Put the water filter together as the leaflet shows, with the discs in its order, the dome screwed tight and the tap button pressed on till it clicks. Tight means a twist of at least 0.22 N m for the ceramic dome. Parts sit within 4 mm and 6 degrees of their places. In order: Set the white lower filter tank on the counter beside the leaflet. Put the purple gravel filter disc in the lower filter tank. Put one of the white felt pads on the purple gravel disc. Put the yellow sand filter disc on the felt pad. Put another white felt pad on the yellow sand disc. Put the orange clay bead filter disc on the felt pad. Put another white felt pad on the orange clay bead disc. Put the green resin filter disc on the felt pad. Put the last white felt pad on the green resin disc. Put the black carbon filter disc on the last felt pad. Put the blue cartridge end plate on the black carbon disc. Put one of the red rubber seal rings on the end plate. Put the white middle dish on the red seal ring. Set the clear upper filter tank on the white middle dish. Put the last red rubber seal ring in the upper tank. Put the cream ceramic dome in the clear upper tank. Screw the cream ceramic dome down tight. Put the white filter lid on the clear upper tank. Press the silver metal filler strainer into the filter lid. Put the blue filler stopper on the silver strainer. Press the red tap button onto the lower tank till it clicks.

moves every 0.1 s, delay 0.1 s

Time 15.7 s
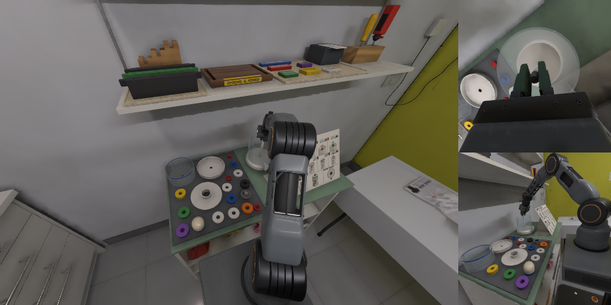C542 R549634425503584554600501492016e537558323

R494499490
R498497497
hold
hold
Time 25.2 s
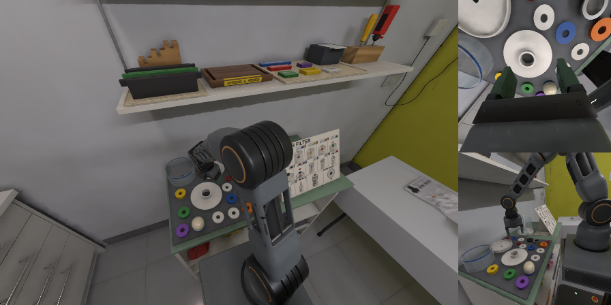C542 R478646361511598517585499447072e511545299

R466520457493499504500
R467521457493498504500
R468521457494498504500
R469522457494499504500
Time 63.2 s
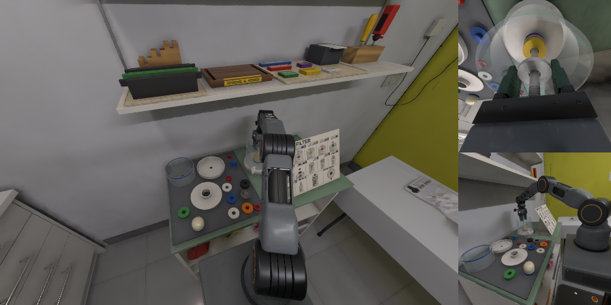C542 R546647422500600500595500531055e537579340

hold
R500500500500500500514
R500500500500500500510
hold
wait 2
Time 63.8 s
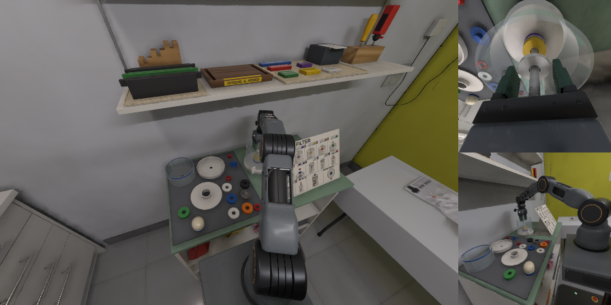C542 R546647422500600500595500531064e537579340

hold
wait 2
R500486500500500500508
R500472500
R500463500
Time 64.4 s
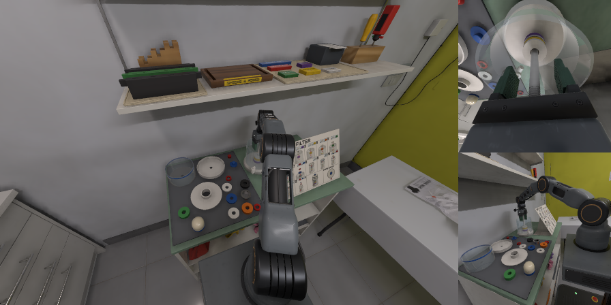C542 R546646421500600499595500531065e537578339

R500465499
R499472494
R498481487
R492493474
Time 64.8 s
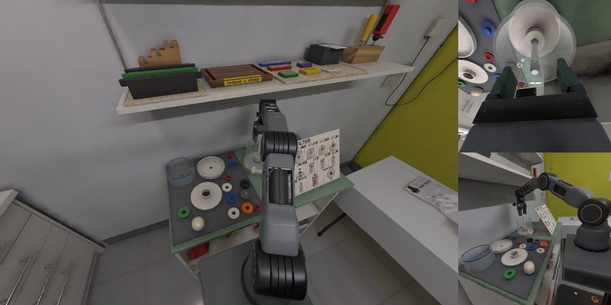C542 R546632421500600500595500531073e536574337

R487503463
R483510454
R482515450
R483518449
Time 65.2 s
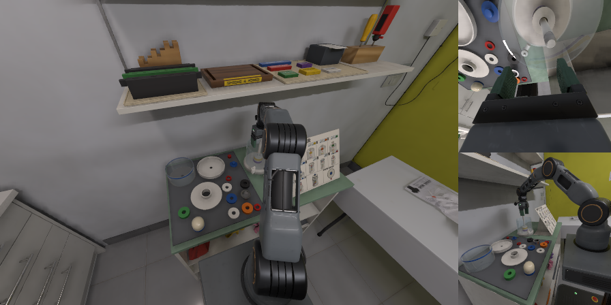C542 R541632407500600500595500531073e534560326

R484519449
R484520450
R485521450
R485522450
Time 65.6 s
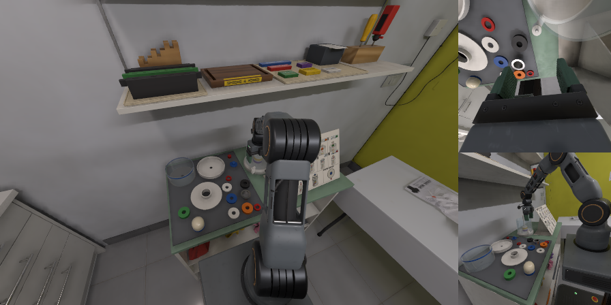C542 R534640386500600500595500531073e530549312

R486524450
R487526451
R488527452
R489530455
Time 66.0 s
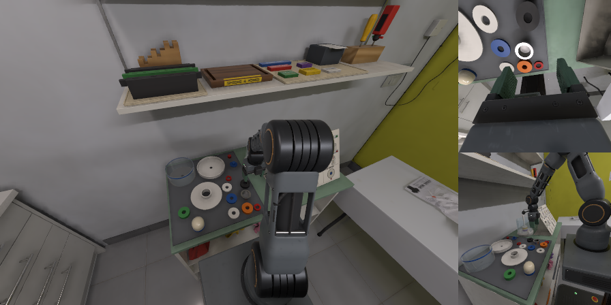C542 R528650365500600500595500531073e528544302

R490534458
R492537465
R494538473
R496533484
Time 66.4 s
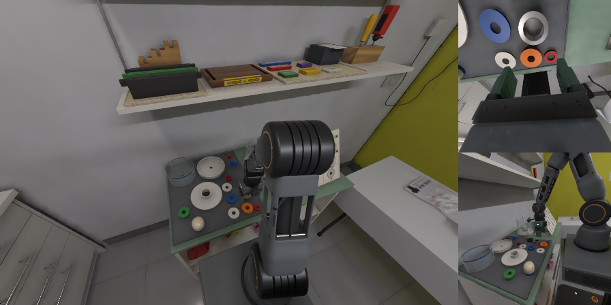C542 R524664348500600500595500531073e527544301

R498524493
R500512498
R500504499
R500500500
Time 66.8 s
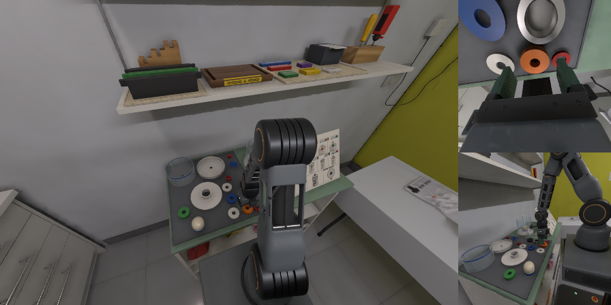C542 R523675343500600499595500531073e526548309

hold
hold
R500508500
R500516500
R500518500
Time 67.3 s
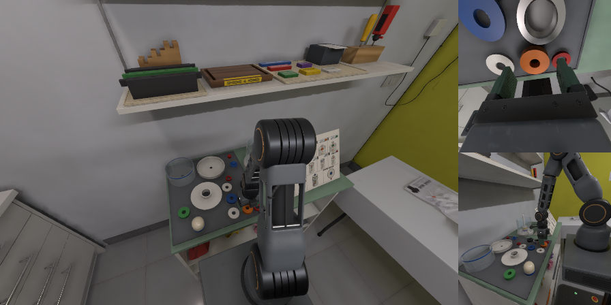C542 R523676343500600500595500531073e525548310

R500513500
R500507499
hold
hold
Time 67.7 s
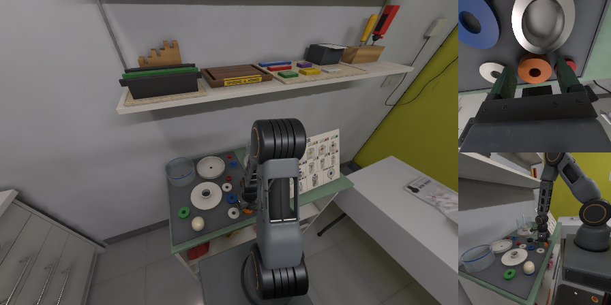C542 R523681343500600500595500531073e525552316

hold
hold
R500500500500500500472
hold
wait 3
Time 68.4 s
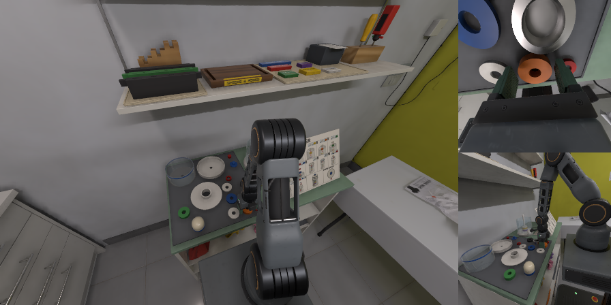C542 R523681343500600500595500531063e525552316

hold
hold
hold
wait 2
R500487501
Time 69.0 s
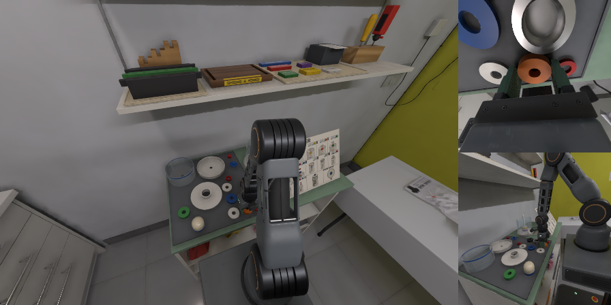C542 R523681343500600500595500531055e525552316

R500473502
R502459505
R503453510
R505450517
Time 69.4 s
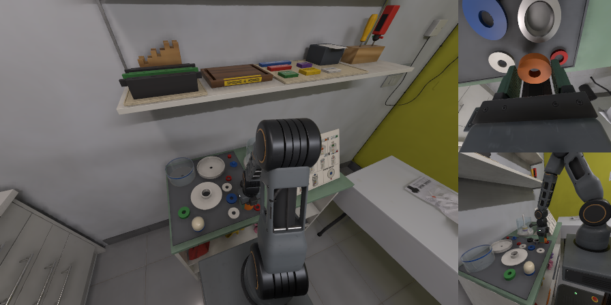C542 R523669345500600500595500531055e526546306

R507452523
R509456530
R510460535
R512464539
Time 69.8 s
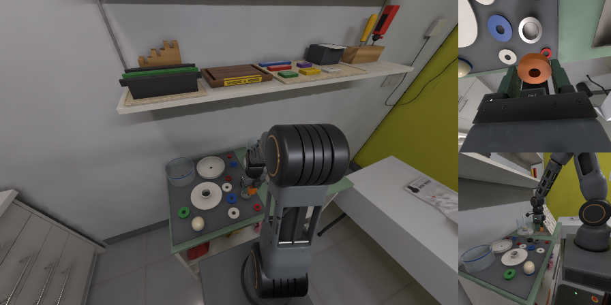C542 R526650355500600500595500531055e528541294

R513468542
R514473545
R514476547
R514480548
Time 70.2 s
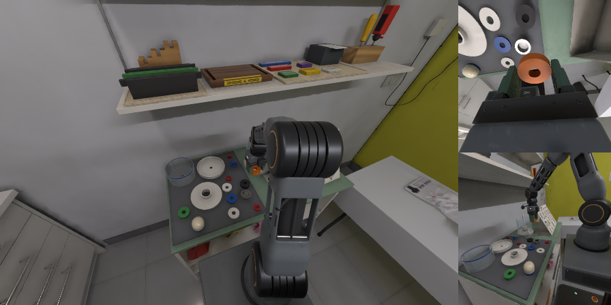C542 R531637372500600499595500531055e529543299

R515483549
R515486550
R515488551
R515490551
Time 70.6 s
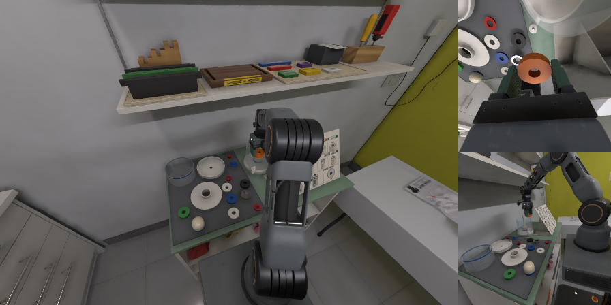C542 R538630393500600499595501531055e531550312

R515493551
R514496549
R513499545
R509502534
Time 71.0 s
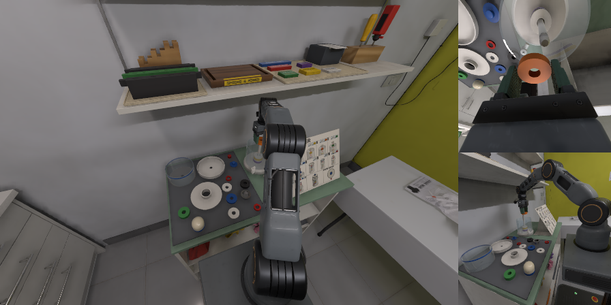C542 R544627413500600499595501531055e535563329

R505505521
R501503510
R500501503
hold
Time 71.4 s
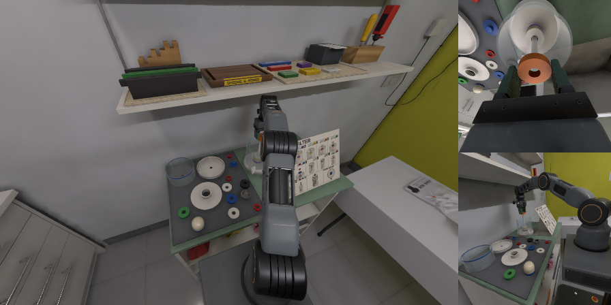C542 R546628421500600499595500531055e536575338

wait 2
R500503500
R500508500
R500514500
R500519500
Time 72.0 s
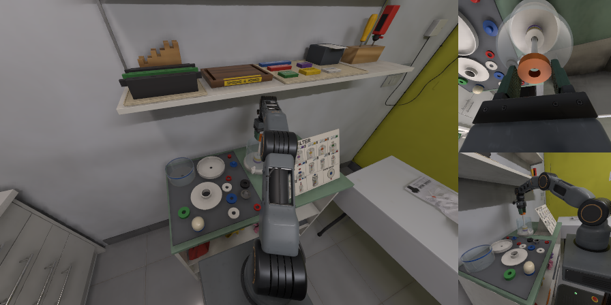C542 R546630421500600500595500531055e536575338

R500526500
R500532500
R500532500
R500526500
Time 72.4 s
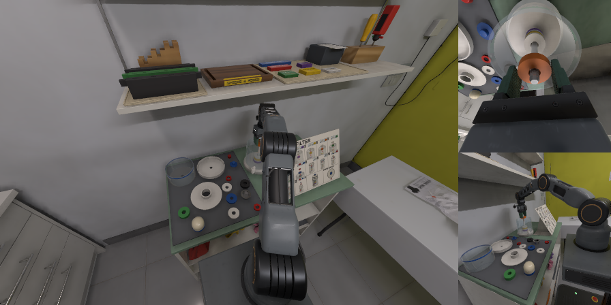C542 R546640421500600499595500531055e536577339

R500514500
hold
hold
hold
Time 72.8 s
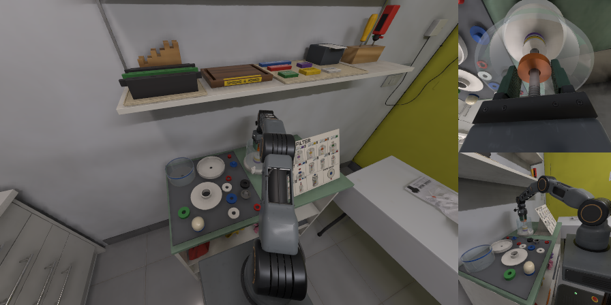C542 R546647421500600500595500531055e537579340

hold
R500500500500500500515
R500500500500500500510
hold
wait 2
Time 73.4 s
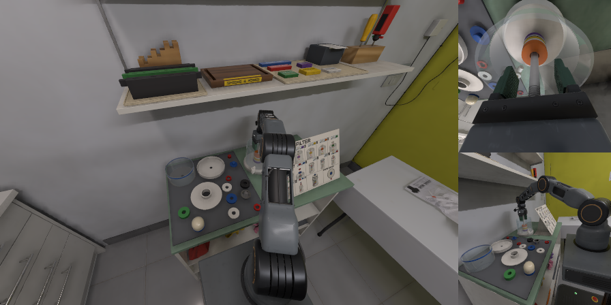C542 R546647421500600500595500531069e537579340

hold
hold
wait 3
R500486500500500500508
R500473500
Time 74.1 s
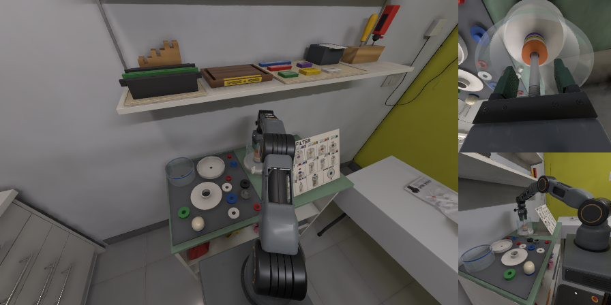C542 R546647421500600499595500531065e537579340

R500464500
R500465499
R500471495
R500479489
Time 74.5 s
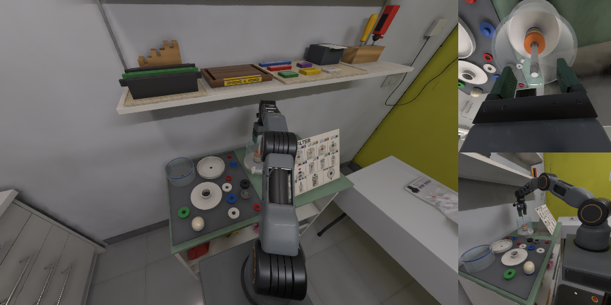C542 R546633421500600500595500531073e536575338

R495490478
R489499468
R483509459
R479517455
